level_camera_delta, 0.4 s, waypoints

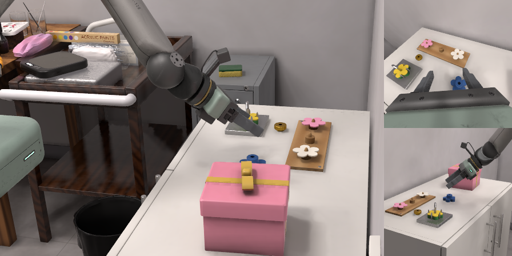R 97 487 1128, 75 64 19, 25 0 -97, 72. Camera 578, -2 40 92, 100 5 0

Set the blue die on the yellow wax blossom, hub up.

R497533468500509500500
